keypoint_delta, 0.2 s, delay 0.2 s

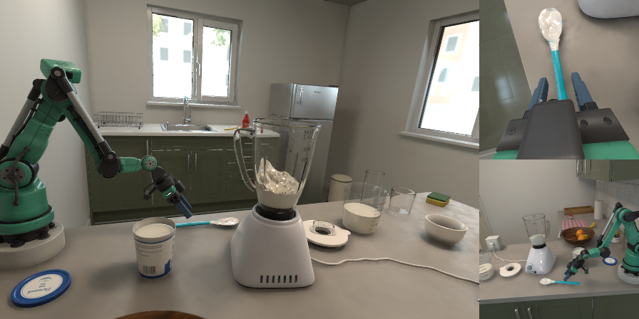R -132 349 707, 58 81 12, 20 0 -98, 38. Camera 405, 2 25 97, 100 -7 0

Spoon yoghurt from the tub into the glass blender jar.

R500505500499501499499501499
